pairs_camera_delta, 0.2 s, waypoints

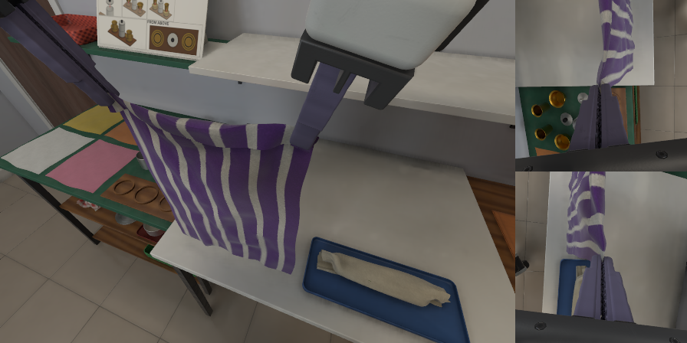R 51 -42 237, -8 41 91, 38 -83 41, 3. L -215 -109 305, 26 50 83, -27 86 -43, 2. Base. Head -10 45. Camera 1373, 0 -71 -71

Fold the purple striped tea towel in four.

R: position x=+0 y=+0 z=+0 rotation rx=+0.0 ry=+0.0 rz=+0.1 grip=-3 | L: position x=+0 y=+0 z=+0 grip=-2 | base forward=+0 left=+0 turn_left=+0.0 | head pan=+0.1 tilt=+0.1
